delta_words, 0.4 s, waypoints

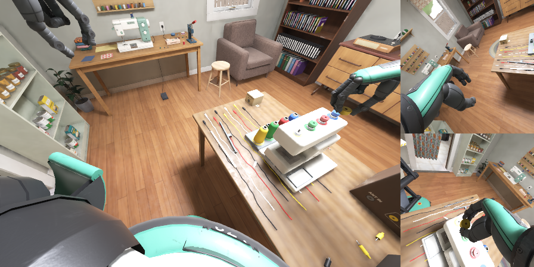R 419 258 302, -8 99 -14, -88 -1 47, 21, tips 16 27 125, 23 63 125, 7 64 125, -10 43 56, -22 42 51. L -272 97 339, 5 99 13, -34 13 -93, 40, tips 15 -19 125, 24 -74 126, 6 -74 125, -10 -40 66, -21 -40 59. Base. Head 20 48. Camera 645, -1 77 64, 100 2 0

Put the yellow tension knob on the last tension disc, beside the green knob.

R left 38 down 68 away 27 ccw 16 close 15t502517495i499492498m499491496r500500500l501499501 L right 0 open 1t500500500i500499500m500500500r500500500l500500500
